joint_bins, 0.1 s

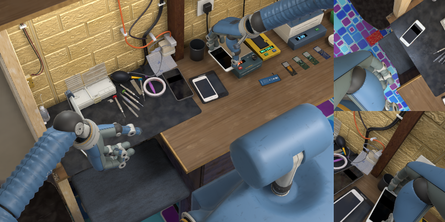R joints 124 32 14 94 -118 -9 79, 779 -392 130, 1 0 -100, 99 14 1, 106, tips 26 9 199, 37 140 200, 7 142 200, -22 138 194. L joints 95 68 88 126 107 70 -35, 500 179 290, -1 -88 -47, 0 -47 88, 58, tips 26 -33 198, 42 -117 200, 11 -116 200, -18 -64 107. Torso joints 282. Camera -304 470 1626, 51 -28 -81, -50 -87 -2

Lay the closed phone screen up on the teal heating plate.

125 119 112 118 138 146 128 152 128 128 128 128 128 128 128 128 128 128 128 128 128 128 128 128 128 128 128 96 128 128 128 128 128 128 128 128 128 128 128 128 128
